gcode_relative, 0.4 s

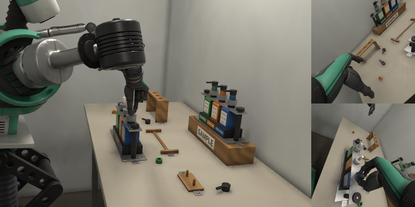R 413 -84 968, -1 -1 -100, 61 79 -1, 14, tips 17 32 124, 23 63 126, 6 60 125, -10 43 56, -22 42 51. L 515 378 1035, 0 0 -100, -91 42 0, 96, tips 15 12 123, 23 -103 125, 6 -106 125, -10 -40 66, -21 -39 60. Base. Camera -45 -1045 1293, 48 83 -27, 87 -49 6

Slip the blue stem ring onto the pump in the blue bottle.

T1 G91 G1 X0.2 Y0.2 Z-3.1 A-0.3 B-0.1 C30.6 S0.6
T1 M100 (thumb) -1.7 -3.9 1.5
T1 M100 (index) 0.0 2.2 0.1
T1 M100 (middle) 0.1 1.6 0.4
